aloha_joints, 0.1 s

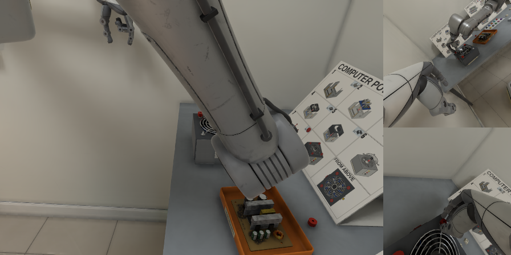R joints 27 24 -49 102 -3 -89 74, 620 -139 114, 4 -3 -100, 95 -32 5, 12, tips 16 34 135, 25 63 135, 7 61 135, -11 46 60. L joints 25 74 -34 136 71 -56 5, 497 256 272, 0 0 -100, -56 83 0, 31, tips 13 -18 134, 16 -84 136, 7 -47 80, -11 -43 71. Torso joints 849. Base. Camera -1 -447 438, 69 52 -50, 63 -77 7
[0.436, 1.286, -0.593, 2.365, 1.236, -0.977, 0.088, 0.30, 0.013, -0.018, 0.134, 0.016, -0.084, 0.136, 0.007, -0.047, 0.080, -0.011, -0.043, 0.071, 0.471, 0.416, -0.857, 1.779, -0.044, -1.554, 1.290, 0.11, 0.016, 0.034, 0.135, 0.025, 0.063, 0.135, 0.007, 0.061, 0.135, -0.011, 0.046, 0.060, 0.849, 0.000, 0.000, 0.000]

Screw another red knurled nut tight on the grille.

[0.438, 1.287, -0.592, 2.364, 1.239, -0.978, 0.086, 0.30, 0.013, -0.018, 0.134, 0.016, -0.084, 0.136, 0.007, -0.047, 0.080, -0.011, -0.044, 0.072, 0.487, 0.605, -0.903, 1.866, 0.195, -1.216, 0.975, 0.15, 0.015, 0.031, 0.135, 0.025, 0.067, 0.135, 0.007, 0.064, 0.135, -0.011, 0.046, 0.060, 0.848, 0.000, 0.000, 0.000]
